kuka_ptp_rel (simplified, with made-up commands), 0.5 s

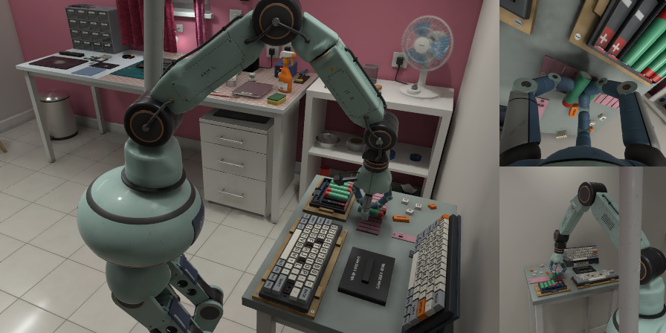R joints 6 38 96 15 38 -84, 526 -21 28, 5 15 -99, 40 90 15, 12, tips 0 -22 133, 7 7 133, -7 7 134. Torso joints 286. Base. Camera 224 -928 675, -1 87 -50, 100 2 0

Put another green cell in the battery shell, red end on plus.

PTP_REL {A1 -3.61, A2 -5.42, A3 8.77, A4 2.66, A5 4.98, A6 2.46}
GRIP(0.0)
